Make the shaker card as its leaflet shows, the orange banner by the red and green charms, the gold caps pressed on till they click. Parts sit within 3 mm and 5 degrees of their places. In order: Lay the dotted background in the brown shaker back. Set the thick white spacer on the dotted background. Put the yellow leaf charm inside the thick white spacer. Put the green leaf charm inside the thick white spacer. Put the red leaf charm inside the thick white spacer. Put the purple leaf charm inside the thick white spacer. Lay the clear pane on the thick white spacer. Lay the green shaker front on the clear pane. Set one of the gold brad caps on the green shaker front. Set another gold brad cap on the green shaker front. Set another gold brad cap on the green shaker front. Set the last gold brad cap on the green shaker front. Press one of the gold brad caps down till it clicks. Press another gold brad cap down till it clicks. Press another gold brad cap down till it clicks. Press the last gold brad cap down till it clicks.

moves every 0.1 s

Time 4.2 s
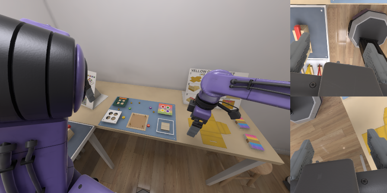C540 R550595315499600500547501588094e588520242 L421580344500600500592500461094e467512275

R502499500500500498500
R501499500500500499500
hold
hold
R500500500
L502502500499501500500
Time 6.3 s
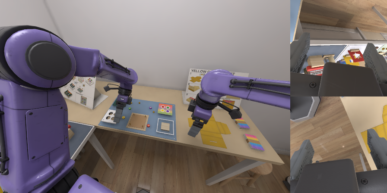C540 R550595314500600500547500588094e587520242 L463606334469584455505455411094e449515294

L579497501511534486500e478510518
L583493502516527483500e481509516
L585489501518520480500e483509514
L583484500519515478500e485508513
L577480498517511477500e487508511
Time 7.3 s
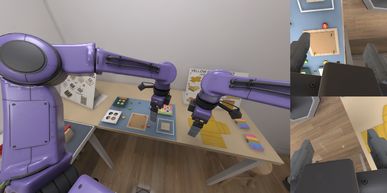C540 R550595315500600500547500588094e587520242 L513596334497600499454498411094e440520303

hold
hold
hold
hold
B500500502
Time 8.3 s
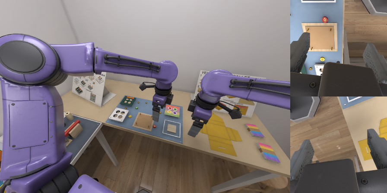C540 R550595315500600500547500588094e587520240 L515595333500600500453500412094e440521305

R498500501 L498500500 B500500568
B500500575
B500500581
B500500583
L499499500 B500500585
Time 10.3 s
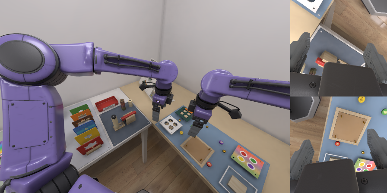C540 R551595315500600500547500588094e586520238 L515595333500600500453500412094e438520300

B563500500
B558500500
B547500501
L499499498 B534500501
B518500500
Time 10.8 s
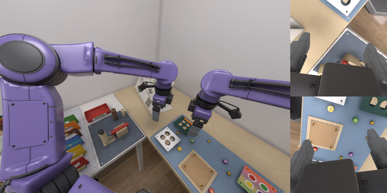C541 R550596314500600499547501588094e586520239 L515596333500600499453499412094e438520301

B506500495
B500500482
R499498496 L500498496 B499500465
R502500499 B500500448
B500500436
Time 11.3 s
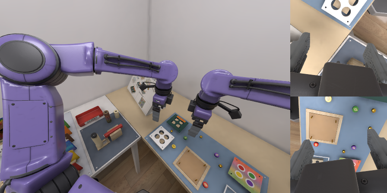C540 R551595315500600500547500588094e587520244 L515595333500600500453500412094e438521302

R503501500 L503501501 B501500427
B501500423
B501500423
R500499499 B500500427
B500500435
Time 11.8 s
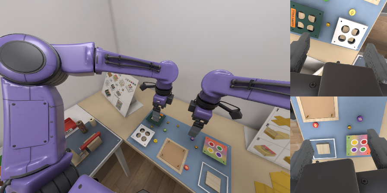C540 R551595314500600500547500588094e587520244 L515595333500600500453500412094e437521303

B500500447
R499500500 B500500463
B500500480
L498500500
R497500501 L497500501
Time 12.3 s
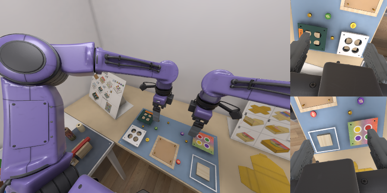C540 R551595314500600500547500588094e587520242 L515595333500600500453500412094e439521304

hold
hold
hold
R502501499 L502500499
R507504499 L508504499
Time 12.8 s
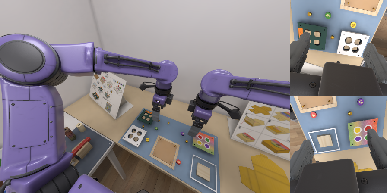C540 R551595314500600500547500588094e587520242 L515595333500600500453500412094e439521304

R516509499 L516510499
R528517498 L529517498
R540524497 L541524497
R550531495 L552530495
R557534495500501500500 L559534495
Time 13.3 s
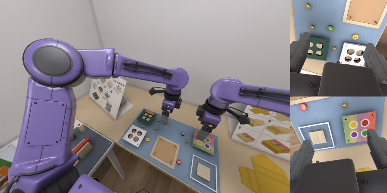C540 R562603313500600500547500588094e593523240 L527602332500600500453500412094e450523306

R561537494e534521489 L562537495
R562538494e534523489 L564538494500501500500
R562538494e533525489 L564539494
R562539494 L564540494
R560542495 L562543494
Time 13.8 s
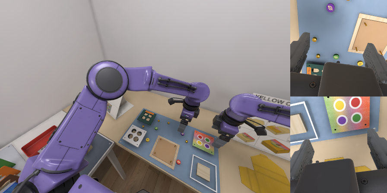C540 R585617311499600500547500588094e605531236 L550617330499600499452499412094e473533307

R555545495 L558546494
R545546496500501499500 L547547495
R533545497 L535545497
R520537497 L522537498501501499500e520533501
R510528498e508514504 L511528500e510524504
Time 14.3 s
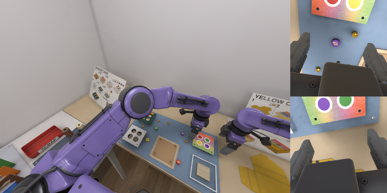C540 R600633310500600500548500588094e611540236 L566633329499600500452499412094e489550306

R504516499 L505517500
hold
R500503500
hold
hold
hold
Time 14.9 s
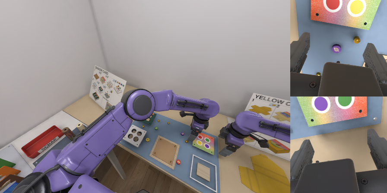C540 R601636310500600500548500588094e613542237 L567636329499600500452500413094e491554307

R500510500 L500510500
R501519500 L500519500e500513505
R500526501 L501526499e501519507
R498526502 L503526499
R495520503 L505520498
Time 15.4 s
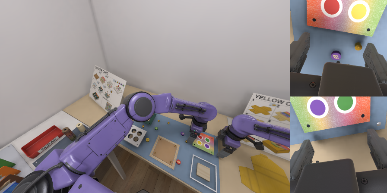C540 R600643310500600500548500588094e613544239 L567643329499600500452500412094e491558308

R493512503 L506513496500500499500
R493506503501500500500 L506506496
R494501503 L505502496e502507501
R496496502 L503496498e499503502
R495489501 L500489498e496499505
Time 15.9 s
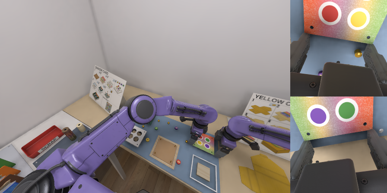C540 R599645311501600500548500588094e613545241 L569645328500600500452500413094e492561308

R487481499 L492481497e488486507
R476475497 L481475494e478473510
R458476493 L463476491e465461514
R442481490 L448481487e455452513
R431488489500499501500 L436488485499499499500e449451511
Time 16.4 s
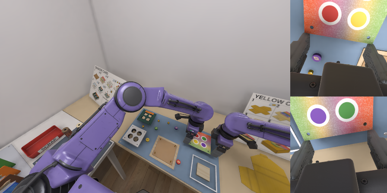C540 R588638309501600500549499587094e610540241 L558638326500600501451501413094e483552312

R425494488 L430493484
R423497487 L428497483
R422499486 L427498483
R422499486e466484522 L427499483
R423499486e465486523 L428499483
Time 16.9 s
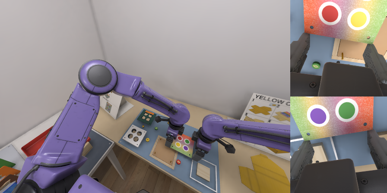C540 R561637305501600499548500588094e599532247 L531637321500600501452501412094e463536314

R429499487e466489521 L435499484498499500500
R438499489 L444499485
R452500492 L457499488
R464499494501499502500 L470499491
R477499497 L483499494e483498500
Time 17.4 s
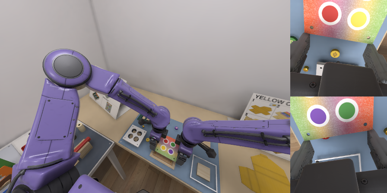C540 R542637301501600499548500588094e588529254 L512637317500600501452501412094e448529313

Le490500501
L499499497
hold
hold
R497506501 L503506498
R497513501 L503513498
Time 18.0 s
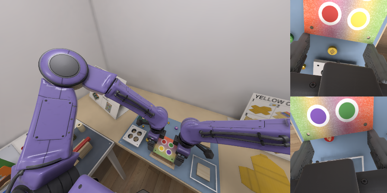C540 R540637300501600499548501588094e586528255 L510637317499600501452500412094e445529313

R497519501 L503519498
R497520502 L503520499
R497519502 L503519499
R497517502 L503517498
R497514501 L503515498
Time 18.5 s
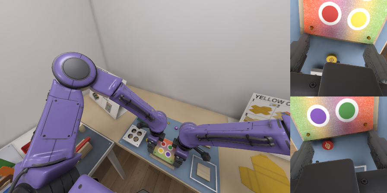C540 R540644300501600499548501588094e584531259 L510644317499600501452500412094e449531314

R497511501 L502512498
R499507500 L500508500
R501504500 L499504501
R502501499 L498501501
hold
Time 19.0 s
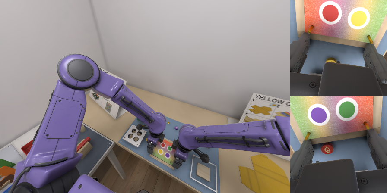C540 R541647300500600500547500588094e584532260 L510647317500600500453500412094e451533315

hold
hold
hold
R500492500e504498496 L500491500e494498499
R498483501e505495492 L498482501e487494497
R489474505e501492492 L489473505e473490494
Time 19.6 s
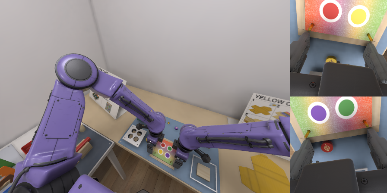C540 R541645300500600500547500588094e585531259 L509645317500600500453500412094e449532315

R478470510e492492497 L476469511e459489492
R462474517e478496508 L458474519e446493492
R449481523e467501518 L445482526e437498491
R440489527e458507526 L436491529e433504491
R436495529e454513528 L433496531e432509489
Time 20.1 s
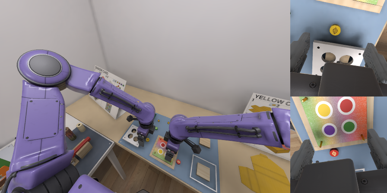C540 R528637306500600500547500588094e577530262 L496637324500600500453500412094e430530313

R435498529e452516528 L432498531e433514486
R436499528e452519526 L433499530e436517483
R441500526e455520522 L438500527e443518482
R448500523e461519518 L446501524e453517483
R460500518 L458501519
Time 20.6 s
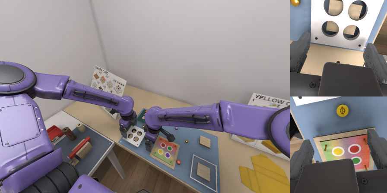C540 R506636317500600500547500588094e560537271 L472636335501600500453500412094e407536307

R472500512 L470501514
R484499507 L482500508
hold
hold
hold
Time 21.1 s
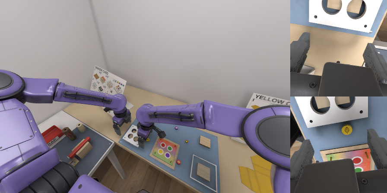C540 R498636320500600500547500588094e555539273 L464636338500600500453500412094e400538304

hold
R500509500 L500509501
R500517501 L500517501
R499524502 L501523500
R497523503e497517510 L503523500
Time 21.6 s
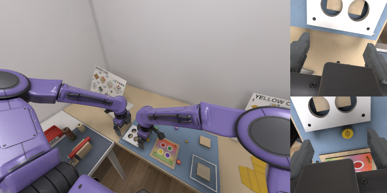C540 R498640320500600500547500588094e554541274 L464641339500600500453499412094e402539306

R495518503e499517510 L505518498
R494511503e501516509 L506512497501500500500
R494506503e499512506 L507506496
R495502503e498507503 L505502496
R496496502e499501500 L504495497
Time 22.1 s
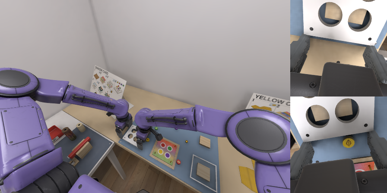C540 R496644321500600500547500588094e553546277 L466644338499600500453500412094e405540309

R499489500e502495498 L505489497
R507481496e511487494 L513482494
R519476491e521480489 L524477488
R535478483e534475484 L540479480
R549484477e541471478 L554484474
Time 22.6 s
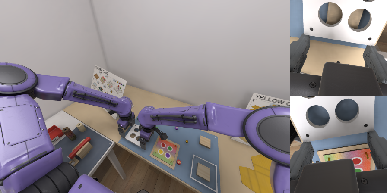C540 R503638319501600500547499588094e558542275 L472638335499600501453500412094e408536308

R559490472500500501500 L565491469
R564495470 L570496467e560486515
R566497468 L571498466e563489513
R565498468 L570499465e563492511
R559499471 L565499468
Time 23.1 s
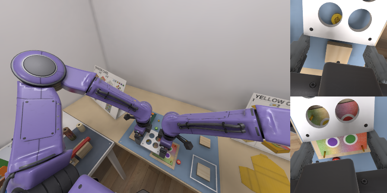C540 R526637307501600501547499588094e575532264 L496637324498600501453500412094e429530312

R551499474 L557500471
R538499481 L545500478
R526499486 L533500483
R514499492
L512499493
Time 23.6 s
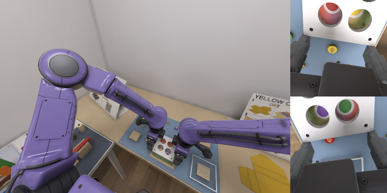C540 R540637301501600500547499588094e586529256 L509637317498600501453500412094e445529313

hold
L505499498
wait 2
R498506502 L504506499
R498512502 L504512499
R498517501e501510509 L504517499
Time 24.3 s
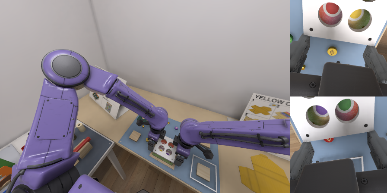C540 R541638301502600500547499588094e587530256 L510638317498600500453500412094e446530314

R498518501 L504518499
R497517501 L503518499
R497516501 L503516499
R497514501 L503513498
R497511501 L503511499
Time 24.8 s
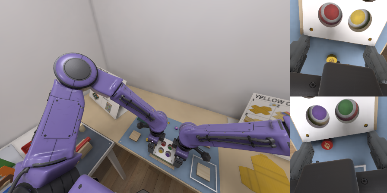C540 R541644301501600500547499588094e586533259 L510645317499600500453500412094e450532315

R499507500 L501507500
R501504499 L499504501
L498501501
hold
R501500499
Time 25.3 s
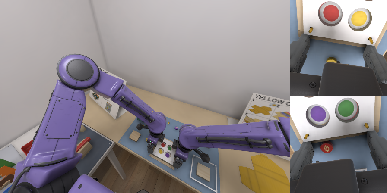C540 R541646300500600500547500588094e586533260 L510647317500600500453500412094e450533316

hold
hold
hold
R500491500 L500496500
R502482498 L500493500
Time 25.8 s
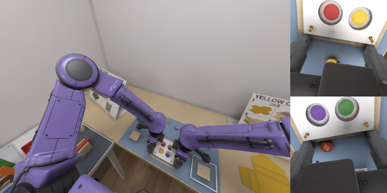C540 R541645300500600500547500588094e586533260 L510646317500600500453500412094e450533315

R512474493 L500487500
R525471485e525487466 L500483500500500500460e488496498
R541476476e536490455 L498479501500500500460e485495497
R552483469e542494447 L496478503500500500460
R559491464e544500442 L491480506500500500479
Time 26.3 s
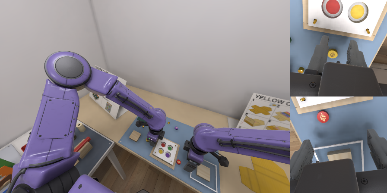C540 R553637294500600501547500588094e595529247 L509640318500600500453500412033e446531314

R562496462e543505438 L487484509
R563498461e542510434 L482490512
R562500461e538514431 L481496514
R557500464e531517434 L482501513
R549501468e524518441 L485505511
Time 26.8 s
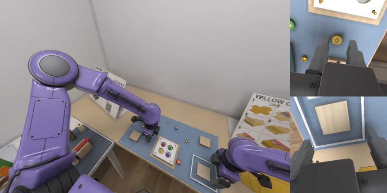C540 R575636280499600501547500588094e611533223 L503637322500600500453500412033e437530314

R538501476 L489506507
R527501483 L493506505
R516500490
hold
R504500497
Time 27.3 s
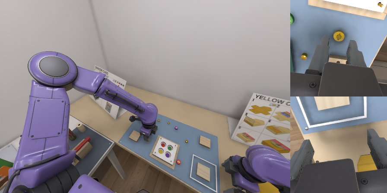C540 R584636274500600500547500588094e615537210 L501638324500600500453500412033e436531315

hold
hold
R500500500
L500502500
L499510499
L499519499
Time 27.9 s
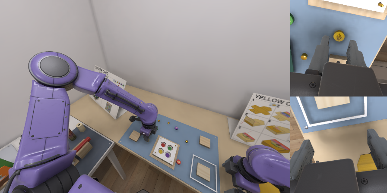C540 R584636274500600500547500588094e615537210 L501639324500600500453500412033e436531315

L499523499
L500522500
L500516500
L500510500
hold
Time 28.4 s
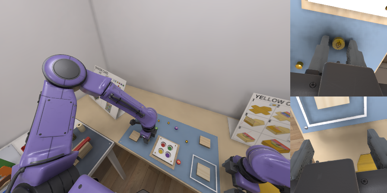C540 R584636274500600500547500588094e615537210 L501646324500600500453500412033e440534317

hold
L500501500
L500501500500500500483
hold
L500500500
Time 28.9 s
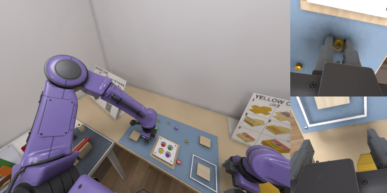C540 R584636274500600500547500588094e615537210 L501647324500600500453500412020e440534317

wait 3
L500492500
L500485499500502500500
L503477496500511500500
L508474492500522500500
L514477487500536500500e492504503
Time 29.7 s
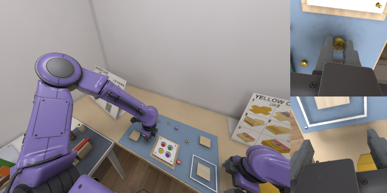C540 R584636274500600500547500588094e615537210 L502641322500600501443500418020e438532316

L519483482500547500500e499510507
L523490479500554500500e504515512
L525494477500558500500e510517512
L526498476500559500500e514518513
L526500476500559500500e517519513
